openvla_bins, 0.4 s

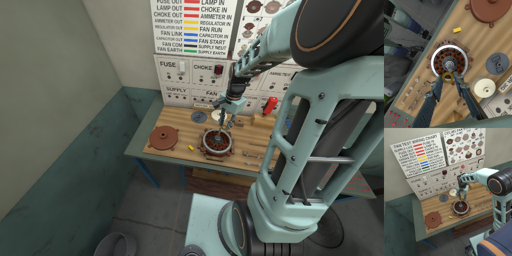R 170 -16 664, 1 63 77, -64 -59 49, 33. Base. Camera 721, 0 -63 -78

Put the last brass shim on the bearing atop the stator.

113 145 148 128 128 128 51 128 128 128
